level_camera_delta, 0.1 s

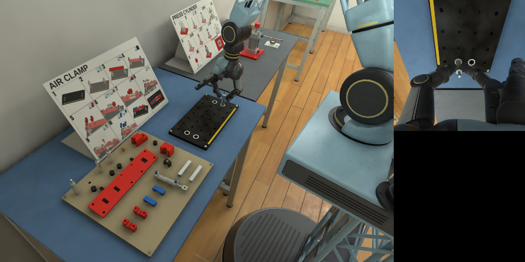R 149 630 908, -3 100 2, -86 -4 50, 20, tips 0 -23 176, 30 117 164, 0 21 178, -30 117 164. Camera 1547, 3 68 73, 100 -5 0

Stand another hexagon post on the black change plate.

R499468498500500500503t500498500i500508494m500502500r500508494
